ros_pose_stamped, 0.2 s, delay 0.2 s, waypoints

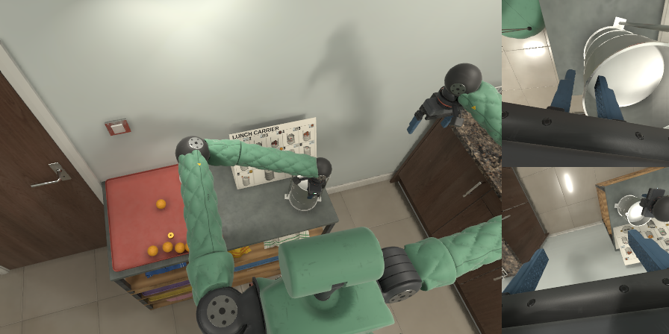R 473 -510 695, 0 0 -100, 0 100 0, 110. L 547 -227 192, 0 3 -100, 96 -29 -1, 28. Base. Camera -71 227 1611, 49 -14 -86, -23 -97 3
right_pose: {position: {x: 0.4728, y: -0.5101, z: 0.6949}, orientation: {x: 0.000, y: 1.000, z: 0.001, w: 0.001}}
right_gripper: {position: 0.1100}
left_pose: {position: {x: 0.5469, y: -0.2271, z: 0.1924}, orientation: {x: -0.804, y: -0.594, z: -0.009, w: 0.014}}
left_gripper: {position: 0.0284}
base: {forward: 0.0000, left: 0.0000, turn_left: 0.000}

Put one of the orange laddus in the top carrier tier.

right_pose: {position: {x: 0.4735, y: -0.5109, z: 0.6944}, orientation: {x: 0.000, y: 1.000, z: -0.001, w: -0.001}}
left_pose: {position: {x: 0.5464, y: -0.2231, z: 0.2377}, orientation: {x: -0.805, y: -0.594, z: -0.006, w: 0.010}}
left_gripper: {position: 0.0278}
base: {forward: -0.0001, left: 0.0001, turn_left: 0.000}
